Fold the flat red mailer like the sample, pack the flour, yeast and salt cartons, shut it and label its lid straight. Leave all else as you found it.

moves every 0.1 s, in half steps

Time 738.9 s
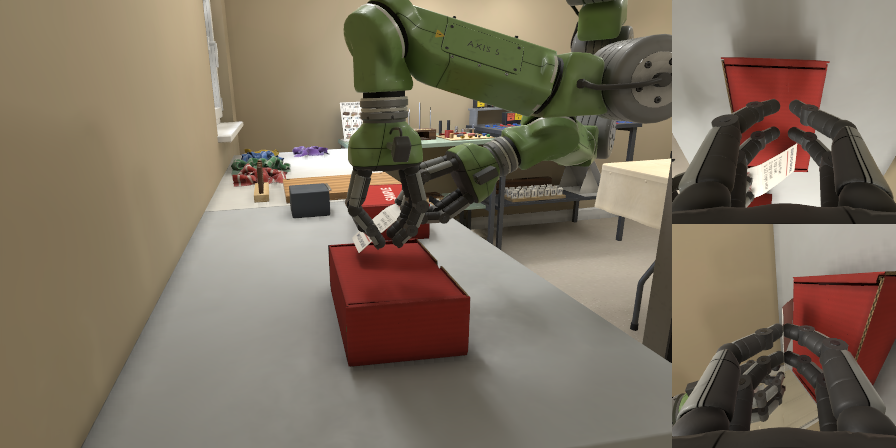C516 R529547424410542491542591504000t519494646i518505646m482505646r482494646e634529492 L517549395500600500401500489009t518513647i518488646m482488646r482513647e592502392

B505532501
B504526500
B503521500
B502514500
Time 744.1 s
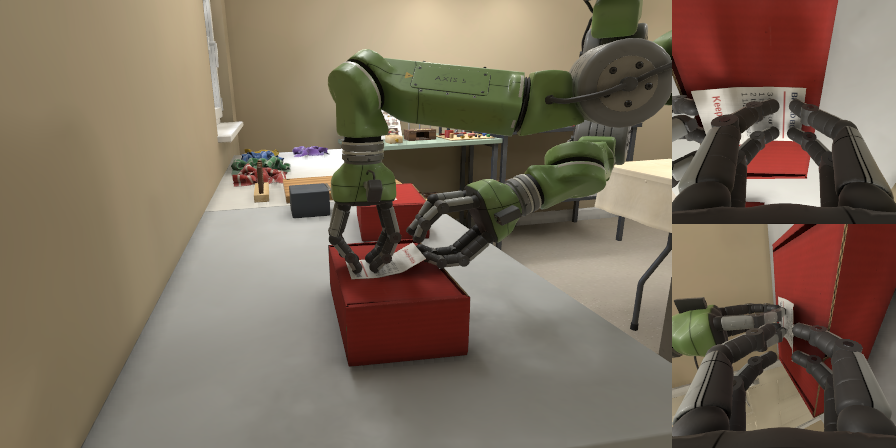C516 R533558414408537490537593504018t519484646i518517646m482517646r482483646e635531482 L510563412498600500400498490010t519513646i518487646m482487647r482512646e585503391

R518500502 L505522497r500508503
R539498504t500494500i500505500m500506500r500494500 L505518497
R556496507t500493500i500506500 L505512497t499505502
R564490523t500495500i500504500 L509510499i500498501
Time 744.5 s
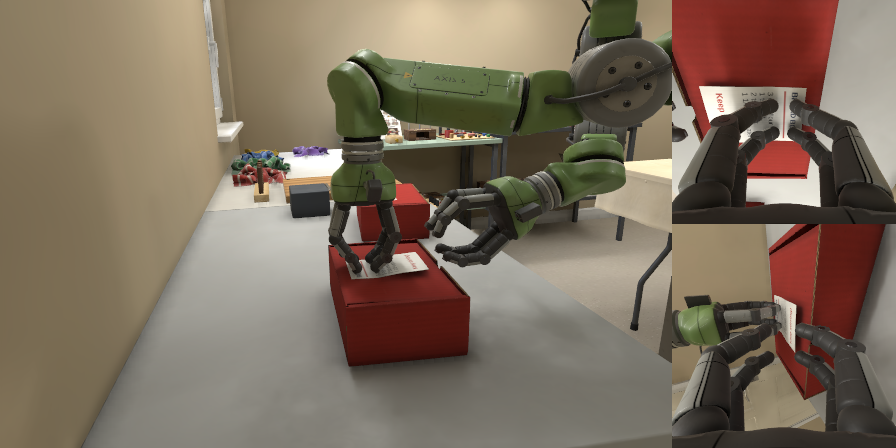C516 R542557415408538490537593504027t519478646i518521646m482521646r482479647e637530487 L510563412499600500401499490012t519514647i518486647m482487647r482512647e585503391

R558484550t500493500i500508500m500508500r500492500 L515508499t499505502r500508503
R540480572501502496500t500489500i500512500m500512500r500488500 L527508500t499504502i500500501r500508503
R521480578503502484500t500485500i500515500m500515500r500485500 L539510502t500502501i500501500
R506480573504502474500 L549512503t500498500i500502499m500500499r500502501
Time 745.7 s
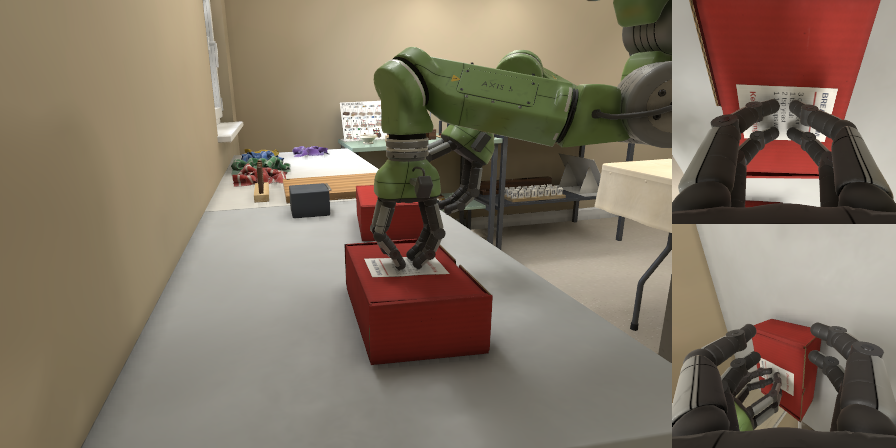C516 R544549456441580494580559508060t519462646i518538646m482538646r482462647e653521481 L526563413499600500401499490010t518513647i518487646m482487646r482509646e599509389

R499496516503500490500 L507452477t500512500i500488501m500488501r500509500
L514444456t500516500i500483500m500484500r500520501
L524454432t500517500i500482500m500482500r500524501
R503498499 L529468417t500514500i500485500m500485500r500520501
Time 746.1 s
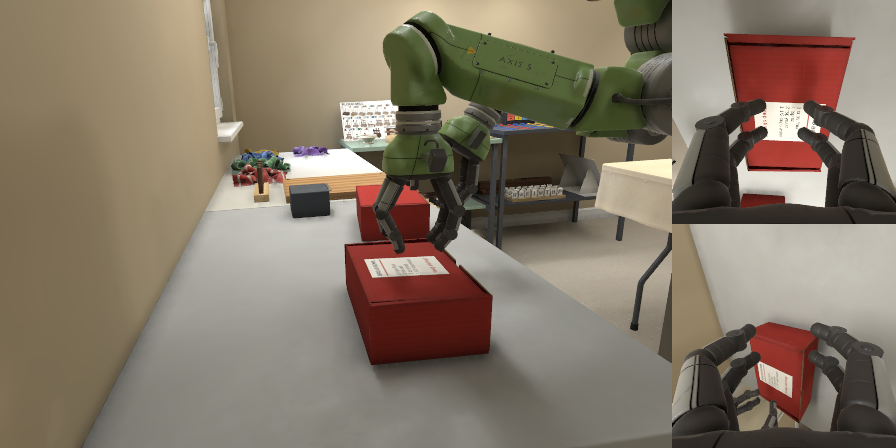C516 R544549458443582495582557508060t519462646i518538646m482538646r482462647e651521479 L529553403499600500401499490046t518532647i518469647m482470647r482529647e602507386

L530476411i500490500m500490500r500513500
L530480411
L530482413
L527482421
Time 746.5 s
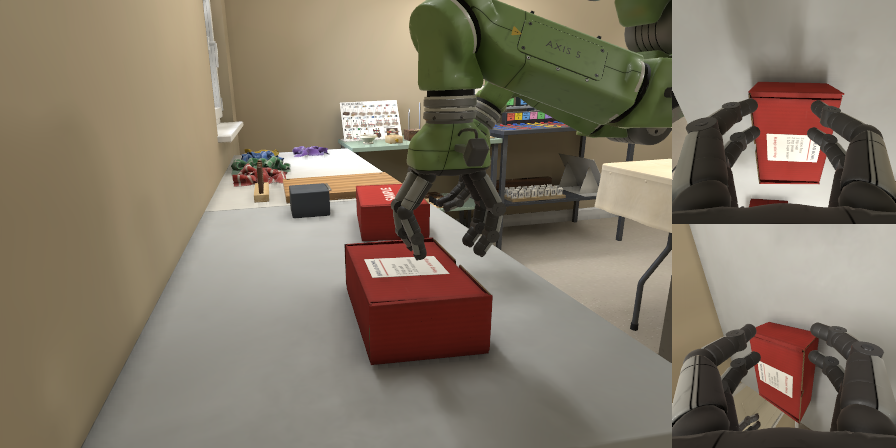C516 R544548457443582495582557508060t519462646i518538646m482538646r482462647e650521479 L535549384499600500401499490059t518537647i518462647m482463647r482538647e609507379

L524486436
L518490457
hold
L501498496
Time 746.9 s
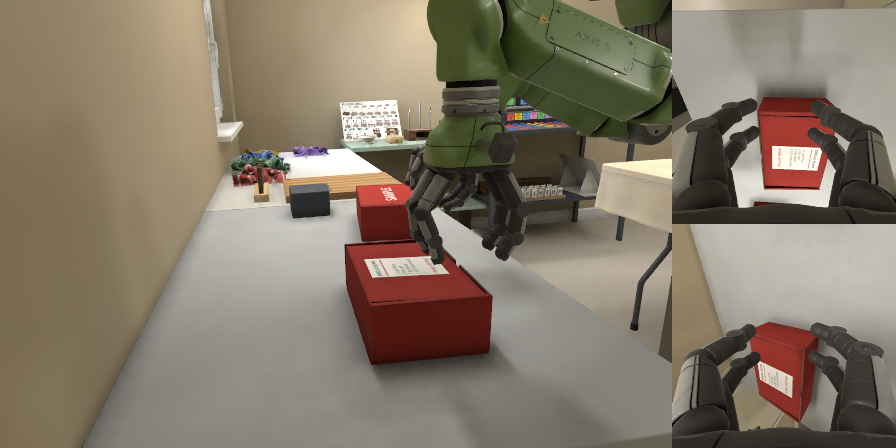C516 R544548457443582495582557508060t519462646i518538646m482538646r482462647e650521479 L538547377499600500401499490059t518537647i518462647m482462647r482538647e612506376

hold
hold
hold
hold
R506498500
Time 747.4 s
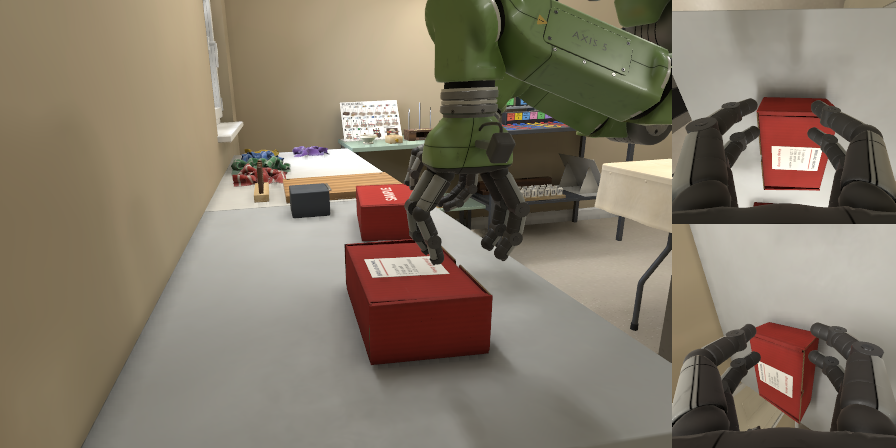C516 R544548457443582495582557508060t519462646i518538646m482538646r482462647e650521479 L537547377500600500400500490059t518537647i518462647m482462647r482538647e612506376

R508498501
hold
hold
hold
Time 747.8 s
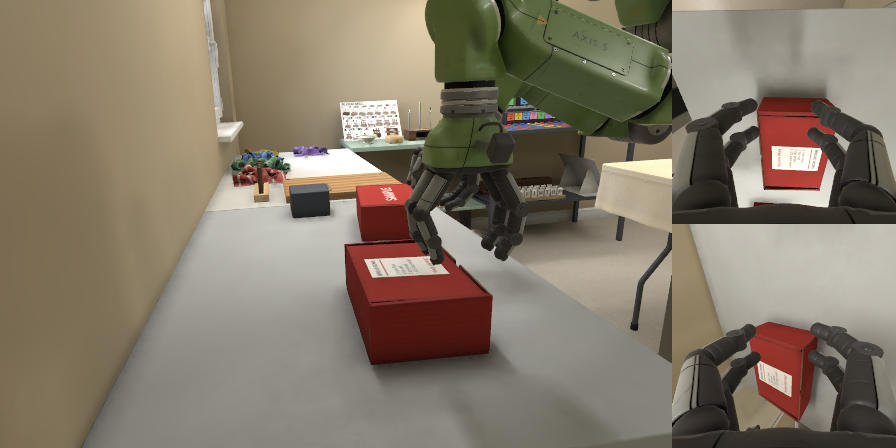C516 R545548457443582495582557508060t519462646i518538646m482538646r482462647e651521480 L537547377500600500400500490059t518538647i518462647m482462647r482538647e612506376

R502498501 L493506529
L481514561
L474520582
L470524593500500500500
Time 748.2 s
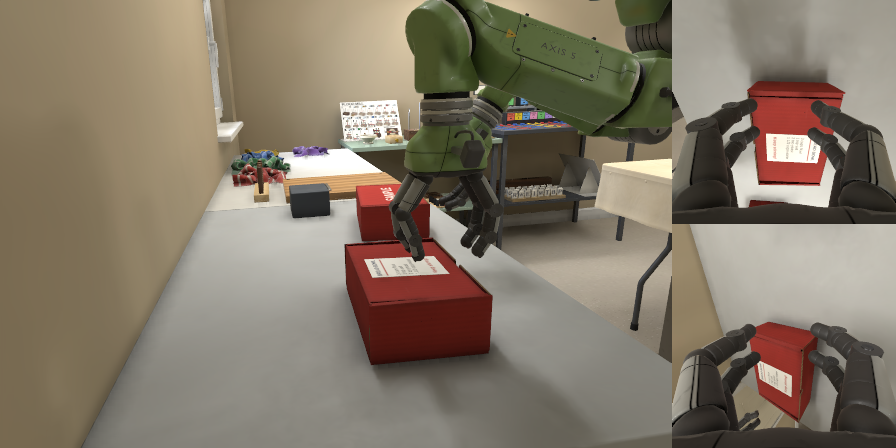C516 R545548457443582495582557508060t519462646i518538646m482538646r482462647e651521480 L533550390500600500401500490059t518538647i518462647m482462647r482538647e608506379

L469524597
L470524595
L473530584
L481536567
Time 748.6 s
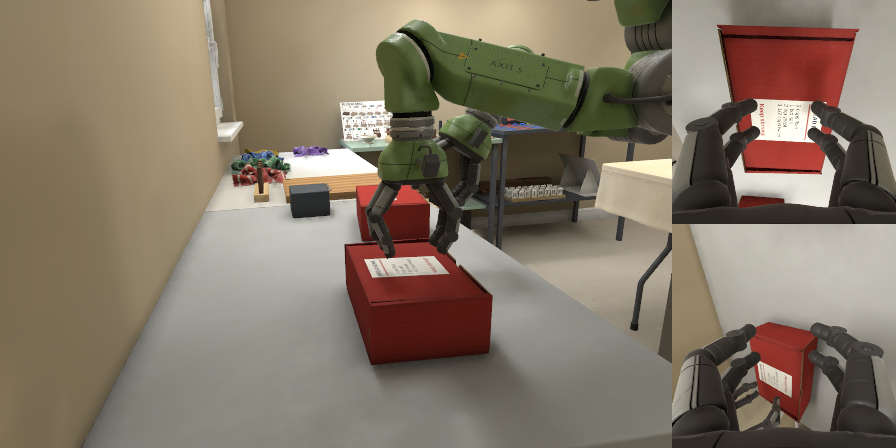C516 R545548458443582495582557508060t519462646i518538646m482538646r482462647e651521480 L527557408501600499401501490059t518538647i518462647m482462647r482538647e600506387

L490540543
L497540522
L501536509
L501528503
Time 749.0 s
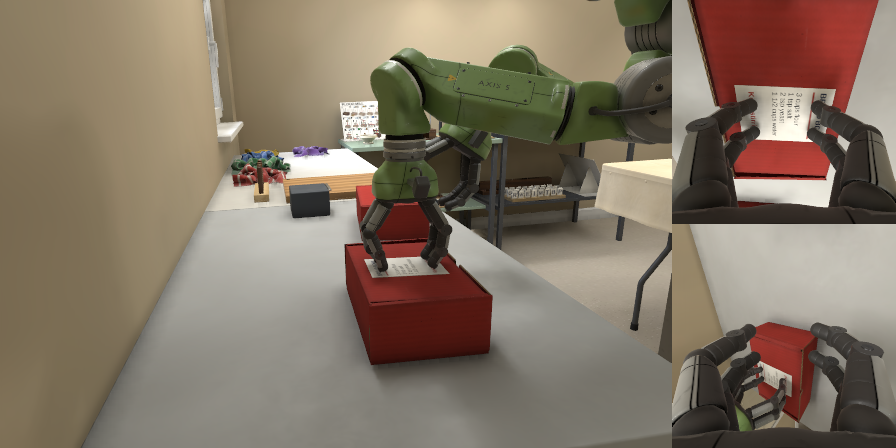C516 R545548458443582495582557508060t519462646i518538646m482538646r482462647e651521480 L525563413499600500401499490059t518537647i518462647m482462647r482537646e599508389

L504520499
hold
Lt500501500r500502501
Lm500499500
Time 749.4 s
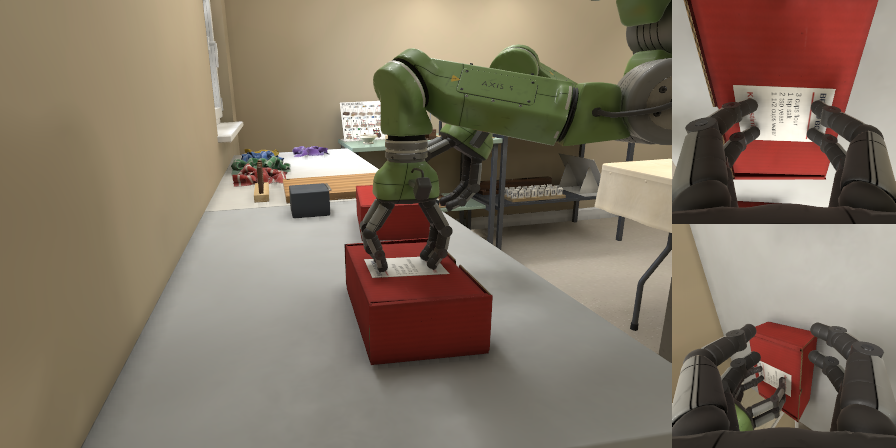C516 R545548458443582495581557508060t519462646i518538646m482538646r482462647e651521480 L525564413498600500401498490059t518537646i518463647m482463646r482537646e599509389

Li500499500r500502502
Lr500503502
L505512497t501502500
L506482495
L509448486t500503500i500497500m500497500r500506502
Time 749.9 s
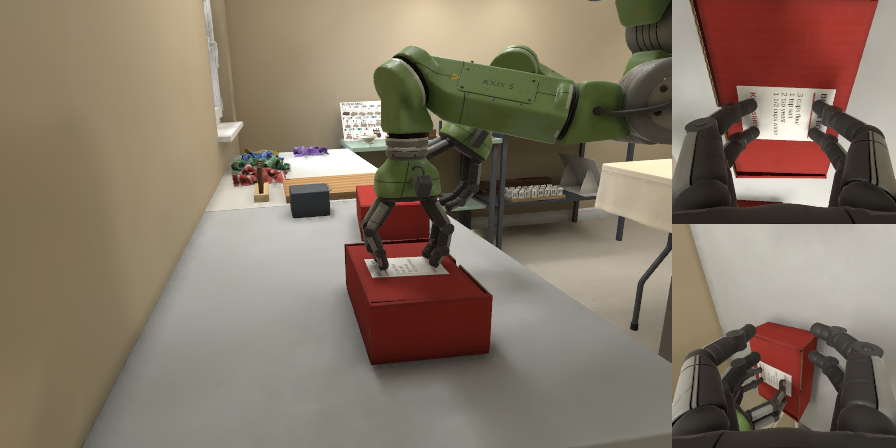C516 R545548458443582495582557508060t519462646i518538646m482538646r482462647e651521480 L526561413499600500401499490061t519539646i518462647m482462646r482539647e599508389

L513432454t500508500i500492500m500492500r500509500
L524444419t499509500i500490500m500490500r500509499
L530460398t500507500r500506499
L530466392i500496500m500496500
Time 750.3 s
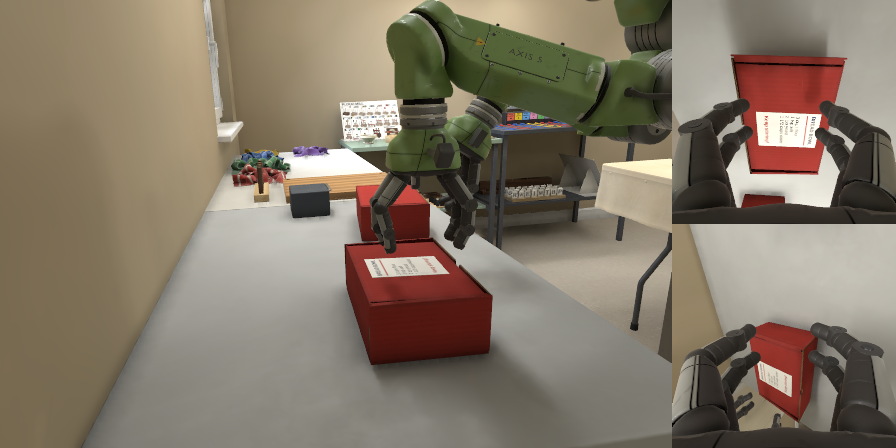C516 R545548458443582495582557508060t519462646i518538646m482538646r482462647e651521480 L530551396499600500401499490079t518548646i518453647m482453647r482548647e603505383

L529470390
L525472395
L522476411
L519482433
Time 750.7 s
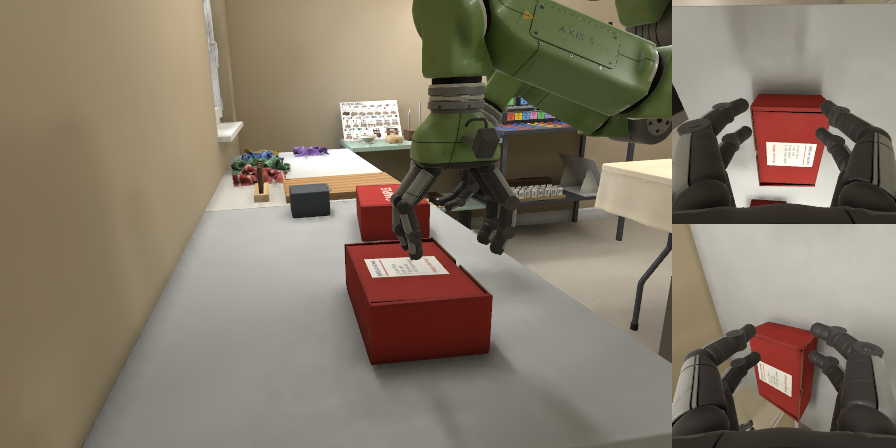C516 R545548457443582495582557508060t519462646i518538646m482538646r482462647e651521480 L534545376499600500401499490079t519548646i518452647m482452647r482548647e609504376

L512490462
Re500502500 L506494487e501488496
hold
hold
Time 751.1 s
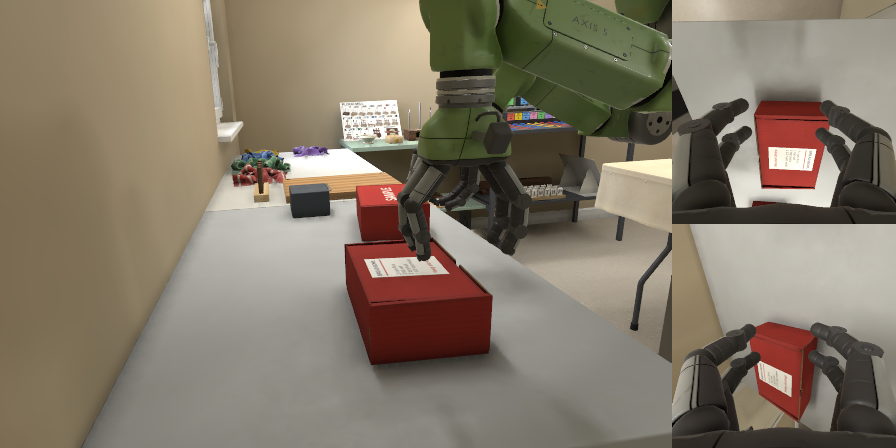C516 R545548458443582495582557508060t519462646i518538646m482538646r482462647e651521480 L535544373500600500400500490080t519548646i518452647m482452647r482548647e610502375

hold
hold
hold
hold
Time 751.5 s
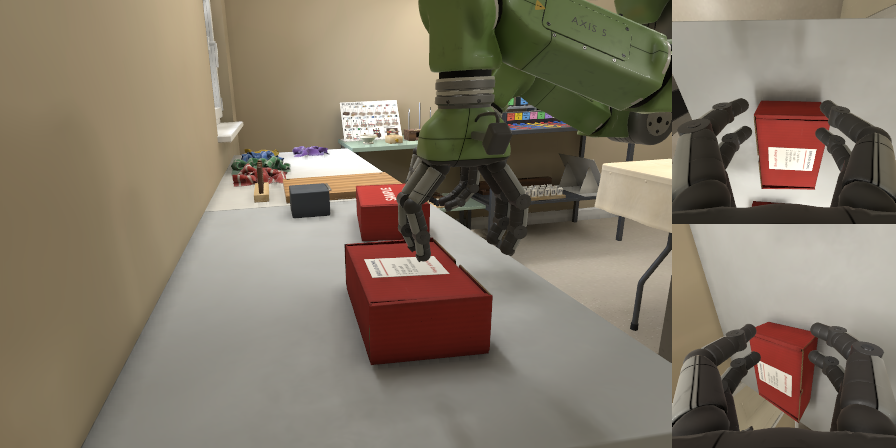C516 R545548458443582495582557508060t519462646i518538646m482538646r482462647e651521480 L535544373500600500401500490080t519548646i518452647m482452647r482548647e610502375

hold
hold
hold
hold
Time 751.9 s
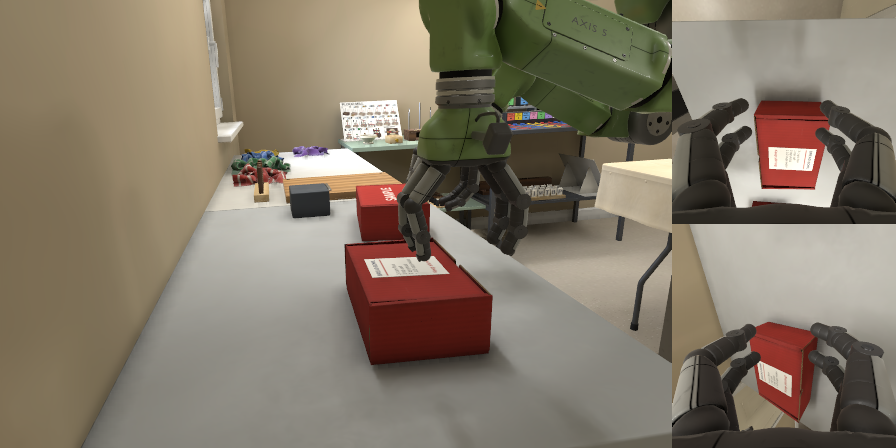C516 R545548458443582495582557508060t519462646i518538646m482538646r482462647e651521480 L535544373500600500401500490080t519548646i518452647m482452647r482548647e610502375

done
